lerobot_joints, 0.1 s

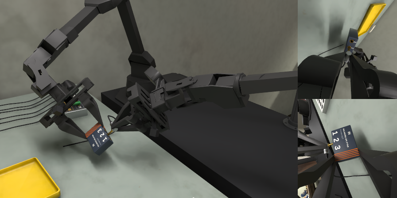R joints 20 24 94 42 82 122, 385 -207 922, -44 55 -71, 74 -23 -63, 45. L joints 73 44 65 -64 31 16, 345 -160 941, 65 -58 -49, 64 7 77, 10. Camera 609 343 1257, -53 -75 -40, -82 58 0
{"right_j1.pos": 20.1, "right_j2.pos": 24.2, "right_j3.pos": 94.1, "right_j4.pos": 42.2, "right_j5.pos": 81.9, "right_j6.pos": 121.9, "right_grip.pos": 68, "left_j1.pos": 73.4, "left_j2.pos": 43.5, "left_j3.pos": 65.2, "left_j4.pos": -64.0, "left_j5.pos": 30.7, "left_j6.pos": 15.7, "left_grip.pos": 15}

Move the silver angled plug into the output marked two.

{"right_j1.pos": 20.1, "right_j2.pos": 24.2, "right_j3.pos": 94.1, "right_j4.pos": 42.2, "right_j5.pos": 81.9, "right_j6.pos": 122.0, "right_grip.pos": 52, "left_j1.pos": 73.4, "left_j2.pos": 43.6, "left_j3.pos": 65.1, "left_j4.pos": -64.0, "left_j5.pos": 30.7, "left_j6.pos": 15.5, "left_grip.pos": 0}
